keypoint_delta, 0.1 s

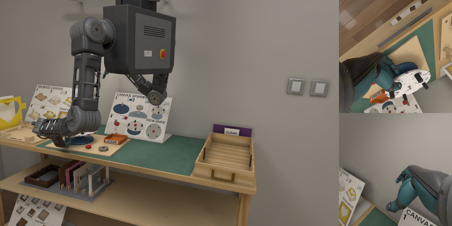R -421 144 1644, -46 85 25, 6 -25 97, 48, tips 15 3 124, 15 90 125, 6 44 74, -10 40 66. L -541 458 1277, 26 0 96, 0 -100 0, 28, tips 15 -26 124, 24 -67 125, 6 -71 126, -10 -40 66. Base. Camera 533, 1 23 97, 100 -5 0

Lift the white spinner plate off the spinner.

R500500500t500500501i501500500m500500500r500500500 L503500517501505499501495499t500498500i500501500m500505500r500500499 B500500500
